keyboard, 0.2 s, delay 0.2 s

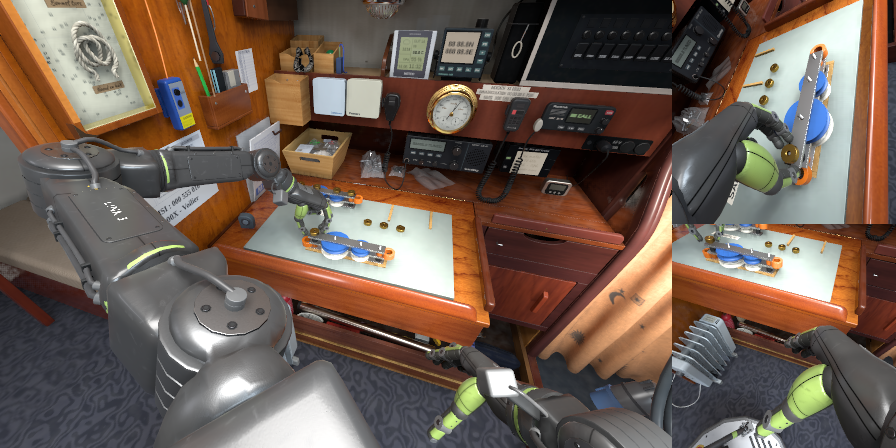R 155 464 165, -51 86 5, 29 12 95, 96, tips 15 -12 123, 21 106 124, 4 106 125, -13 107 122, -28 104 102. L -58 455 549, -1 100 0, -94 -1 -35, 30, tips 14 -24 124, 24 -69 125, 6 -69 125, -10 -41 61, -22 -40 54. Base. Head 59 38. Camera 528, 0 62 78, 100 0 0

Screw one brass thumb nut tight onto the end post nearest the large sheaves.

L> q10 little 0 0 1
